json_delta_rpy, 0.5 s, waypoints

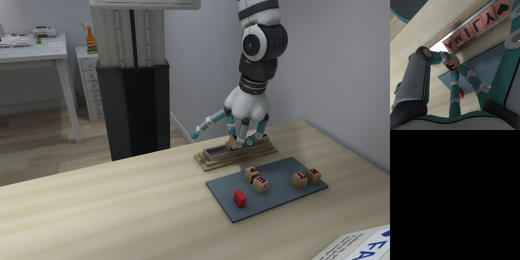R 501 236 85, -13 -2 -99, 97 19 -13, 23, tips 0 -29 146, 111 -36 130, 8 12 147, -9 12 147, -111 -36 130. Camera 995 -22 441, -82 23 -52, 25 97 4

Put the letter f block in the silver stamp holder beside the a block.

{"arm": {"position": {"x": -24.8, "y": -19.7, "z": -0.1}, "rotation": {"roll": -1.0, "pitch": 2.6, "yaw": -2.0}, "grip": 0.05, "thumb": {"thumb_x": 0.0, "thumb_y": 4.8, "thumb_z": -1.8}, "index": {"index_x": 0.3, "index_y": 0.1, "index_z": 0.0}, "middle": {"middle_x": -1.1, "middle_y": -3.7, "middle_z": -1.2}, "ring": {"ring_x": 1.0, "ring_y": -2.2, "ring_z": -1.2}, "little": {"little_x": -0.3, "little_y": 0.1, "little_z": 0.0}}}
